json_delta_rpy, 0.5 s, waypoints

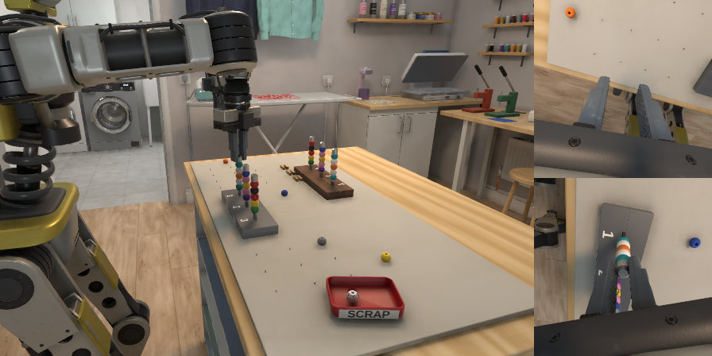R 420 53 957, 0 0 -100, 92 40 0, 15. L 418 294 1017, 0 0 -100, 9 -100 0, 30. Base. Camera 228 -818 1213, 28 90 -33, 96 -29 0

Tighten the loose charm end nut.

{"right": {"position": {"x": 0.7, "y": 0.7, "z": -0.1}, "rotation": {"roll": -0.1, "pitch": -0.6, "yaw": -68.4}, "grip": 0.00}, "left": {"position": {"x": -0.1, "y": -0.2, "z": -0.2}}}
